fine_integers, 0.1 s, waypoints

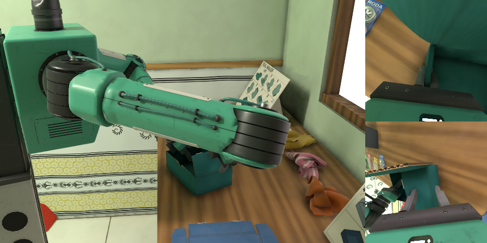R 513 -119 118, 13 52 -84, 8 -85 -51, 48. L 512 119 22, 52 3 -85, 7 -100 0, 9. Base. Camera 16 -983 674, 36 85 -38, 92 -40 -1
51261,-11881,11774,-25879,-566,-1953,4790,51225,11912,2235,-30077,-1076,-8419,882,0,0,0

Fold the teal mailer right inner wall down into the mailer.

51466,-10120,8491,-25981,-373,-1949,6236,51222,11974,1644,-29913,-1163,-8907,382,0,7,4
